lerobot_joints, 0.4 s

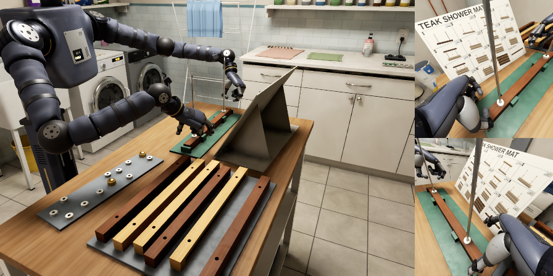R joints 36 33 -40 99 48 -63 35, 574 -102 83, -9 38 -92, 98 22 0, 96, tips 16 -11 123, 23 105 124, 6 104 125, -10 41 66, -21 39 59. L joints 65 33 -60 44 104 -65 -34, 672 236 82, -23 -31 -92, -80 61 0, 19, tips 17 -23 106, 17 -71 108, 6 -43 74, -10 -40 66, -21 -39 60. Torso joints 756. Base. Camera 780 -1036 550, -15 88 -46, 99 16 -1
{"right_j1.pos": 36.4, "right_j2.pos": 33.3, "right_j3.pos": -40.5, "right_j4.pos": 98.8, "right_j5.pos": 48.5, "right_j6.pos": -62.8, "right_j7.pos": 35.1, "right_grip.pos": 100, "right_thumb_x.pos": 15.7, "right_thumb_y.pos": -11.4, "right_thumb_z.pos": 123.3, "right_index_x.pos": 23.0, "right_index_y.pos": 105.4, "right_index_z.pos": 124.3, "right_middle_x.pos": 6.4, "right_middle_y.pos": 104.4, "right_middle_z.pos": 125.4, "right_ring_x.pos": -9.8, "right_ring_y.pos": 40.5, "right_ring_z.pos": 65.5, "right_little_x.pos": -21.1, "right_little_y.pos": 39.1, "right_little_z.pos": 59.4, "left_j1.pos": 64.5, "left_j2.pos": 32.7, "left_j3.pos": -60.0, "left_j4.pos": 44.1, "left_j5.pos": 103.6, "left_j6.pos": -64.7, "left_j7.pos": -33.5, "left_grip.pos": 20, "left_thumb_x.pos": 17.1, "left_thumb_y.pos": -23.1, "left_thumb_z.pos": 106.2, "left_index_x.pos": 16.8, "left_index_y.pos": -70.8, "left_index_z.pos": 108.1, "left_middle_x.pos": 6.3, "left_middle_y.pos": -43.3, "left_middle_z.pos": 74.1, "left_ring_x.pos": -10.0, "left_ring_y.pos": -40.4, "left_ring_z.pos": 65.8, "left_little_x.pos": -21.1, "left_little_y.pos": -38.9, "left_little_z.pos": 59.7, "t1.pos": 755.5, "forward.pos": 0.0, "left.pos": 0.0, "turn_left.pos": 0.0}

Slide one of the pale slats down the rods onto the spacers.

{"right_j1.pos": 36.2, "right_j2.pos": 34.2, "right_j3.pos": -40.0, "right_j4.pos": 99.8, "right_j5.pos": 48.5, "right_j6.pos": -63.1, "right_j7.pos": 35.3, "right_grip.pos": 93, "right_thumb_x.pos": 15.1, "right_thumb_y.pos": -2.8, "right_thumb_z.pos": 123.9, "right_index_x.pos": 23.3, "right_index_y.pos": 94.6, "right_index_z.pos": 125.2, "right_middle_x.pos": 6.5, "right_middle_y.pos": 97.5, "right_middle_z.pos": 125.2, "right_ring_x.pos": -9.8, "right_ring_y.pos": 40.5, "right_ring_z.pos": 65.4, "right_little_x.pos": -20.8, "right_little_y.pos": 39.0, "right_little_z.pos": 59.3, "left_j1.pos": 63.7, "left_j2.pos": 35.4, "left_j3.pos": -59.5, "left_j4.pos": 48.1, "left_j5.pos": 103.9, "left_j6.pos": -65.4, "left_j7.pos": -32.6, "left_grip.pos": 20, "left_thumb_x.pos": 17.1, "left_thumb_y.pos": -23.0, "left_thumb_z.pos": 106.2, "left_index_x.pos": 16.8, "left_index_y.pos": -70.9, "left_index_z.pos": 108.1, "left_middle_x.pos": 6.3, "left_middle_y.pos": -43.6, "left_middle_z.pos": 73.5, "left_ring_x.pos": -10.0, "left_ring_y.pos": -40.5, "left_ring_z.pos": 65.8, "left_little_x.pos": -20.9, "left_little_y.pos": -38.9, "left_little_z.pos": 59.8, "t1.pos": 755.6, "forward.pos": 0.0, "left.pos": 0.0, "turn_left.pos": 0.0}
